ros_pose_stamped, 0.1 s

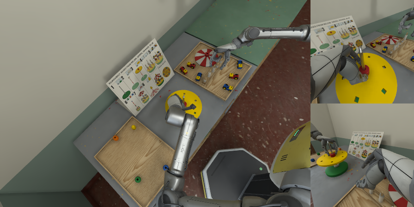R 569 -309 174, -15 64 -76, 89 42 17, 29, tips 14 20 134, 16 82 136, 7 47 80, -11 43 72. L 581 5 150, -17 -42 -89, -92 40 -1, 17, tips 15 -27 134, 18 -73 135, 7 -48 68, -11 -47 60. Base. Camera 340 355 1013, 38 -27 -89, -75 -65 -13
right_pose: {position: {x: 0.5686, y: -0.3092, z: 0.1739}, orientation: {x: -0.477, y: -0.806, z: -0.252, w: 0.243}}
right_gripper: {position: 0.0287}
right_thumb: {thumb_x: 0.0135, thumb_y: 0.0196, thumb_z: 0.1340}
right_index: {index_x: 0.0160, index_y: 0.0820, index_z: 0.1356}
right_middle: {middle_x: 0.0066, middle_y: 0.0472, middle_z: 0.0803}
right_ring: {ring_x: -0.0105, ring_y: 0.0434, ring_z: 0.0719}
left_pose: {position: {x: 0.5815, y: 0.0049, z: 0.1497}, orientation: {x: 0.533, y: -0.814, z: 0.132, w: 0.191}}
left_gripper: {position: 0.0174}
left_thumb: {thumb_x: 0.0147, thumb_y: -0.0271, thumb_z: 0.1340}
left_index: {index_x: 0.0176, index_y: -0.0730, index_z: 0.1351}
left_middle: {middle_x: 0.0070, middle_y: -0.0485, middle_z: 0.0676}
left_ring: {ring_x: -0.0108, ring_y: -0.0468, ring_z: 0.0603}
base: {forward: 0.0000, left: 0.0000, turn_left: 0.000}

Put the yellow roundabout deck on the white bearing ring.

right_gripper: {position: 0.0285}
right_thumb: {thumb_x: 0.0133, thumb_y: 0.0193, thumb_z: 0.1340}
right_index: {index_x: 0.0163, index_y: 0.0819, index_z: 0.1360}
right_middle: {middle_x: 0.0066, middle_y: 0.0473, middle_z: 0.0804}
right_ring: {ring_x: -0.0105, ring_y: 0.0434, ring_z: 0.0720}
left_pose: {position: {x: 0.5816, y: 0.0054, z: 0.1103}, orientation: {x: 0.533, y: -0.814, z: 0.133, w: 0.189}}
left_gripper: {position: 0.0021}
left_thumb: {thumb_x: 0.0137, thumb_y: -0.0481, thumb_z: 0.1280}
left_index: {index_x: 0.0191, index_y: -0.0525, index_z: 0.1283}
left_middle: {middle_x: 0.0070, middle_y: -0.0483, middle_z: 0.0679}
left_ring: {ring_x: -0.0108, ring_y: -0.0462, ring_z: 0.0604}
